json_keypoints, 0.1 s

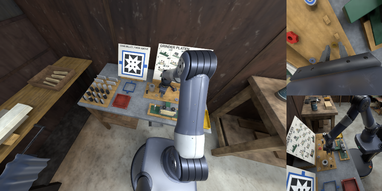R 534 116 34, 0 0 -100, -96 27 0, 29. Base. Camera 13 170 703, 57 13 -81, 22 -97 0
{"arm": {"points": [534.7, 116.5, 153.9, 558.0, 109.3, 33.8, 510.5, 122.6, 33.9]}, "base": [0.0, 0.0, 0.000]}

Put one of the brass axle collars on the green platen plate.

{"arm": {"points": [534.7, 116.5, 144.0, 558.5, 109.4, 24.0, 511.0, 122.7, 23.9]}, "base": [0.1, 0.0, 0.000]}
